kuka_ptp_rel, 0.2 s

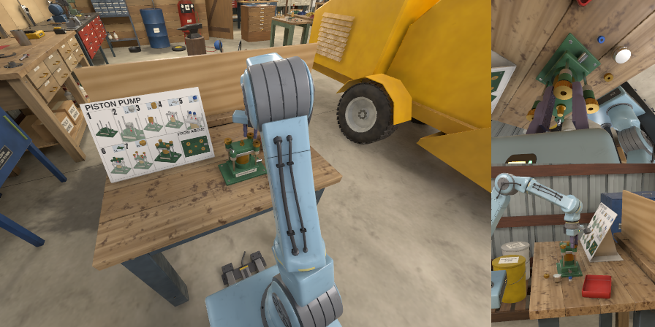R joints -3 25 -22 91 -12 77 174, 562 -106 153, 1 0 -100, -59 -81 0, 27. Torso joints 381. Base. Camera 16 153 573, 67 -28 -69, -38 -92 0

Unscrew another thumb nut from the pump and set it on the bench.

PTP_REL {A1 2.10, A2 0.24, A3 2.68, A4 -0.85, A5 -1.20, A6 0.49, A7 -10.56}
GRIP(18.4)
